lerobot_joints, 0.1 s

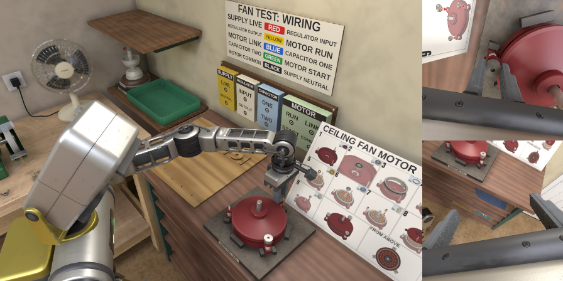R joints 102 114 -50 144 -52 68 -26, 269 -259 263, 66 46 -59, 74 -52 42, 110. L joints 95 10 -86 44 -89 97 -27, 592 107 86, 0 0 -100, -88 -48 0, 23. Torso joints 359. Base. Camera 267 -515 831, 15 78 -60, 97 -24 -7
{"right_j1.pos": 102.3, "right_j2.pos": 113.8, "right_j3.pos": -49.8, "right_j4.pos": 143.9, "right_j5.pos": -52.0, "right_j6.pos": 68.5, "right_j7.pos": -26.0, "right_grip.pos": 100, "left_j1.pos": 95.2, "left_j2.pos": 9.7, "left_j3.pos": -86.5, "left_j4.pos": 44.0, "left_j5.pos": -89.5, "left_j6.pos": 96.9, "left_j7.pos": -26.7, "left_grip.pos": 21, "t1.pos": 358.7, "forward.pos": 0.0, "left.pos": 0.0, "turn_left.pos": 0.0}

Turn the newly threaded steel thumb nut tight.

{"right_j1.pos": 102.3, "right_j2.pos": 113.8, "right_j3.pos": -49.7, "right_j4.pos": 143.9, "right_j5.pos": -52.0, "right_j6.pos": 68.5, "right_j7.pos": -26.0, "right_grip.pos": 100, "left_j1.pos": 95.2, "left_j2.pos": 9.6, "left_j3.pos": -86.5, "left_j4.pos": 44.0, "left_j5.pos": -89.5, "left_j6.pos": 96.9, "left_j7.pos": -53.7, "left_grip.pos": 0, "t1.pos": 358.7, "forward.pos": 0.0, "left.pos": 0.0, "turn_left.pos": 0.0}
